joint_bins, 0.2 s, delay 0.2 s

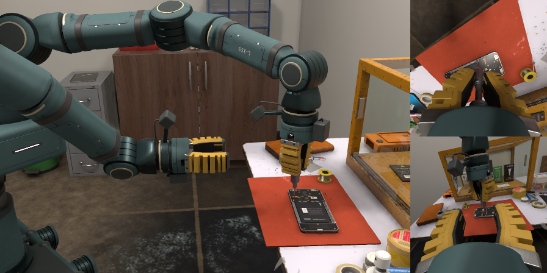R joints -19 84 21 90 163 63 -33, 561 318 123, 70 72 0, 72 -70 -1, 46. L joints 42 70 54 53 108 -77 -170, 672 422 91, 0 0 -100, -10 100 0, 8. Torso joints 75. Camera 1009 -212 447, -63 68 -38, 74 67 -2

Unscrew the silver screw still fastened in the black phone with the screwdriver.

128 128 128 128 128 128 128 130 128 129 128 128 128 129 128 7 128
